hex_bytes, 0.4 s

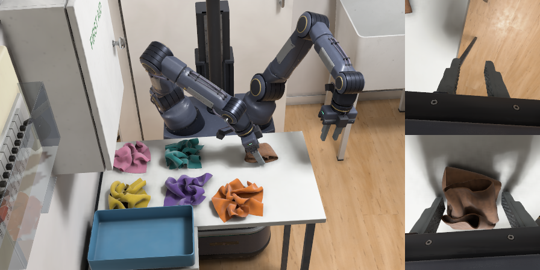R 139 1273 1328, 41 91 2, -8 1 100, 81. L 370 1169 1289, -17 99 -1, 96 17 21, 34. Base. Camera 2169, -3 66 75, 100 5 0

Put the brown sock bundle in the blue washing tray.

8068067FD7FA7EF7ED515800800800800800800B16800800800
